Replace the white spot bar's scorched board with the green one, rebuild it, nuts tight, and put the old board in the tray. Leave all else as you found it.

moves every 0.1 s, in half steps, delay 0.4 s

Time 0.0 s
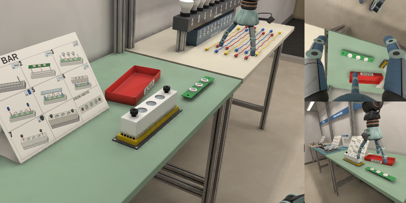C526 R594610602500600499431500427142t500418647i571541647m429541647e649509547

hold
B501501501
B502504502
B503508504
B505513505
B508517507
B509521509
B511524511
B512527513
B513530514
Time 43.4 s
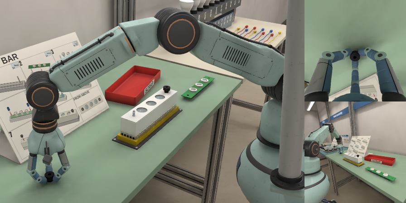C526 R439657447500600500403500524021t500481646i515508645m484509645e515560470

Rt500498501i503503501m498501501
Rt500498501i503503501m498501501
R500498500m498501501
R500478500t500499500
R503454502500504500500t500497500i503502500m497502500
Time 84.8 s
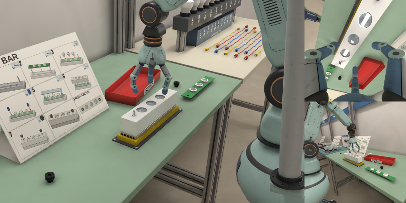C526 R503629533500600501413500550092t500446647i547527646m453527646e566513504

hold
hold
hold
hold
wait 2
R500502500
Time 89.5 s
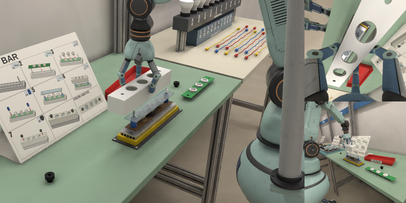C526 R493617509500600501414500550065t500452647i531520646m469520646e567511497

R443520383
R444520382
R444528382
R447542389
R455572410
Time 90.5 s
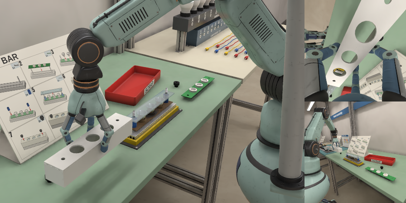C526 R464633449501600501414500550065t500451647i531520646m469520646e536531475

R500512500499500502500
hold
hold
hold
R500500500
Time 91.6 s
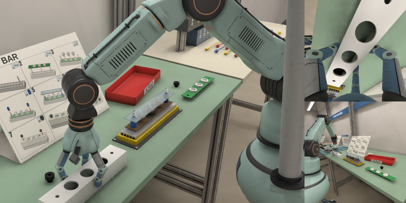C526 R461653444500600500414500550065t500451647i531520646m469520646e528540471

hold
hold
hold
Rt500511499i498495499m502495499
Rt500501500i500499500m500499500
Rt500498500i502501500m498501500
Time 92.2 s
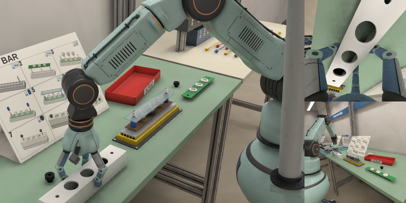C526 R462653444500600500414500550066t500450647i531521646m469520646e528540471

Rt500496500i504501500m496501500
Rt500491500i513506500m487506500
Rt500490500i518508500m482508500
Rt500495499i514506500m487506500
Rt500503499i507502500m494503500
R500498500t500506500i501500500m499500500
R500486500
R500470500
R502460501
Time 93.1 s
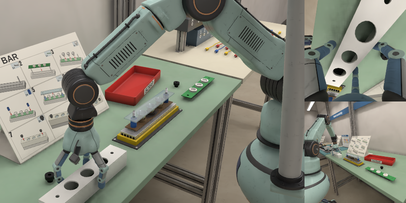C526 R462652444500600500414500550096t500441647i547528646m453528646e528540471

R502456504t500504500i495497500m505497500
R509446517
R519442537
R532450567t500504500i496497500m504497500
R545464592t500501500i499500500m501500500
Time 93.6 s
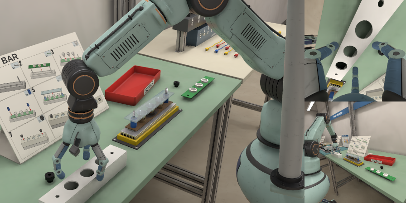C526 R462646444500600500414500550092t500446647i547527646m453527646e530538471

R551476605t500504500i494497500m506497500
R553484609i498499500m502499500
R554488607t500505499i493496499m506496499
R553488606t500501500i501500500m499500500
R553490609
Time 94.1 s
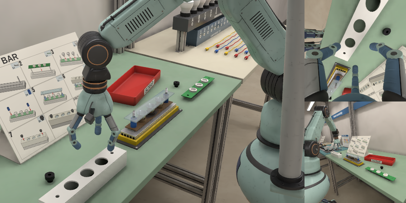C526 R470633461499600500414500550080t500451647i541524646m459524646e540527480

R554490610
R551488607
R553488609
R554490607
R553492606
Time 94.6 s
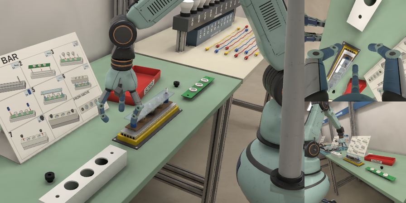C526 R484630490499600499414500550074t500454647i539522646m461522646e553517492

R547498599
R540506586
R528516559
R516522535
R506516515
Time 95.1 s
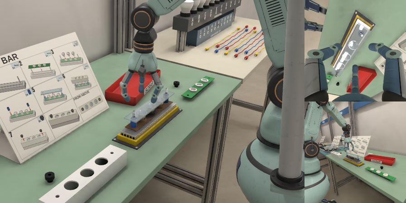C526 R498627518499600499414500550075t500454647i540523646m460523646e565512500

hold
R502500501501500498500
R500500500
hold
hold
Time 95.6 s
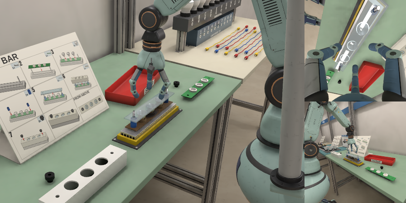C526 R503631530499600499414500550075t500454647i540523646m460523646e565513504

hold
R500526500
R500550500
R500552500
R500538500
R500522500
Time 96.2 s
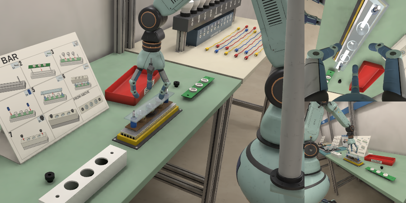C526 R503631530500600500414500550075t500454647i540523646m460523646e565513504

hold
hold
Rt500506500i495497500m505497500
Rt500512500i490494500m510494500
Rt500512500i490494500m510494500
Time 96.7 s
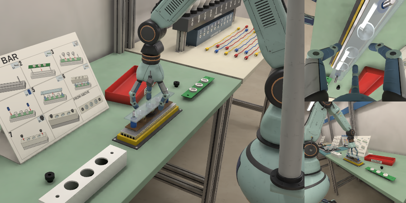C526 R503641530500600500414500550075t500454647i540523646m460523646e559516506

Rt500507500i493496500m506496500
Rt500503498i498498499m501498499
Rt500506497i495495498m505496498
Rt500507498m506495498
Rt500510498i493494498m507494498
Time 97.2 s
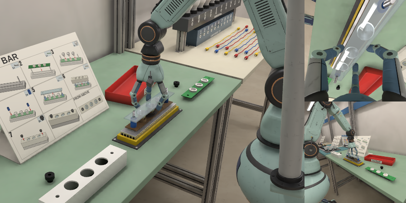C526 R503641530500600500414500550061t500461647i533520647m467520647e559516506

hold
Ri495494499m505494499
hold
R500496500
R500484500t500509498i496493498m504493498
R500470500
R500462500
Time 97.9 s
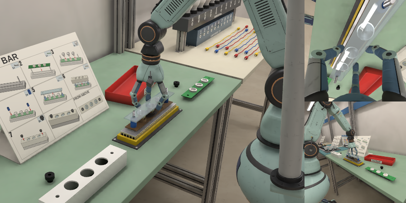C526 R503641530500600500414500550057t500462646i530519646m470519646e559516506

R499456504500492500500i497493499m503493499
R488454526500460500500
R475454552500426500500
R461466584501410498500
R454476606501408498500
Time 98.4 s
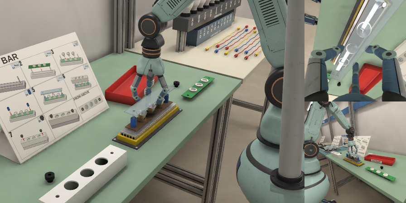C526 R503635530500600500413500550057t500461647i530519646m470519646e562514505

R448484617501406498500i498493498m502493498
R448488617501406498500
R448494614501406498500
R450500611502406501500
R460514588502406501500
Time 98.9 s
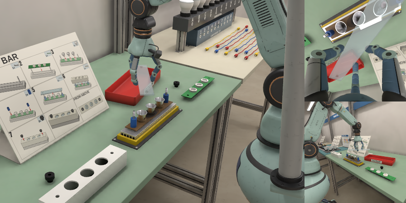C526 R494625550500600499402500480057t500461647i530518646m470518646e559517510

R473526558502414501500
R485540529502444501500
R496550509
R499552502
R500552500502500501500i493496499m507496499
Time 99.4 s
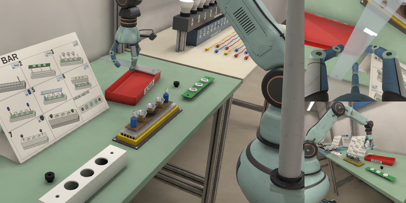C526 R482626577501600499452499412057t500461647i531518646m469518645e546531526

R501552498
R500552497
R498546499
R500542500i497494498m503494498
R500524500
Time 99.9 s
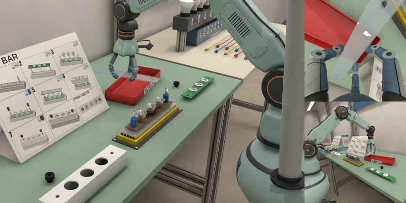C526 R481639579500600500467500406057t500461647i530519646m470519646e542538530

hold
hold
hold
R500502500i498494499m503493499
R500506500
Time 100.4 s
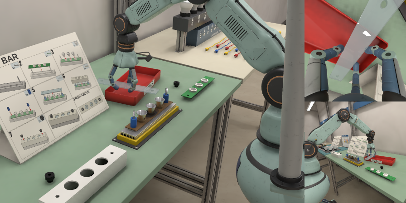C526 R480649579500600500467500406054t500461647i528519645m472519645e539542532

R500508500
R500510500
R500508500
R500498500
hold
Ri496495499m504495499
